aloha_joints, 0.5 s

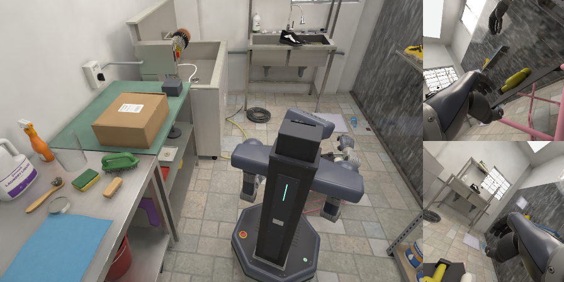R joints 26 16 -12 119 32 -56 -19, 552 -220 618, 70 14 -70, 68 14 72, 32, tips 15 23 124, 21 70 126, 4 70 125, -12 71 121, -27 73 109. L joints 2 4 -1 59 118 -57 -128, 507 28 321, 58 -63 -51, -34 39 -86, 48, tips 15 -15 124, 21 -79 125, 4 -78 125, -12 -78 122, -28 -81 109. Torso joints 129. Base. Camera -794 -20 1616, 68 36 -64, 43 -90 -5
[0.028, 0.070, -0.025, 1.033, 2.067, -0.989, -2.242, 0.50, 0.015, -0.015, 0.124, 0.021, -0.079, 0.125, 0.004, -0.078, 0.125, -0.012, -0.078, 0.122, -0.028, -0.081, 0.109, 0.458, 0.282, -0.214, 2.083, 0.557, -0.975, -0.332, 0.34, 0.015, 0.023, 0.124, 0.021, 0.070, 0.126, 0.004, 0.070, 0.125, -0.012, 0.071, 0.121, -0.027, 0.073, 0.109, 0.129, 0.000, 0.000, 0.000]

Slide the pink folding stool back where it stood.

[0.019, 0.096, -0.029, 0.983, 2.081, -1.001, -2.288, 0.49, 0.015, -0.017, 0.124, 0.021, -0.077, 0.125, 0.004, -0.076, 0.125, -0.012, -0.076, 0.122, -0.028, -0.079, 0.109, 0.458, 0.282, -0.214, 2.083, 0.557, -0.975, -0.333, 0.34, 0.015, 0.023, 0.124, 0.021, 0.069, 0.125, 0.004, 0.070, 0.125, -0.012, 0.070, 0.121, -0.027, 0.072, 0.109, 0.129, 0.000, 0.000, 0.000]
